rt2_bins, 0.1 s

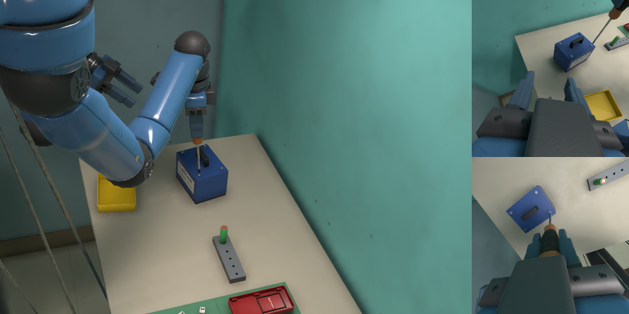R 422 170 248, 9 -1 -100, -25 -97 -2, 30. L 314 403 209, 74 -38 -56, -51 -86 -10, 55. Base. Camera 67 -898 1076, 31 71 -63, 94 -34 9

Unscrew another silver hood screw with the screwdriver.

0 128 128 127 133 128 83 254 128 128 128 128 128 128 107 128 128 128
